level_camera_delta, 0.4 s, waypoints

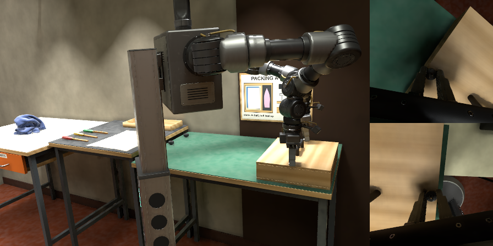R 380 445 1101, 0 100 0, -24 0 -97, 21. L 543 445 1384, 14 99 -2, -15 0 -99, 21. Base. Camera 535, -2 23 97, 100 7 0

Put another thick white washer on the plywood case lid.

R500500500500500500519 L500500500500500500519
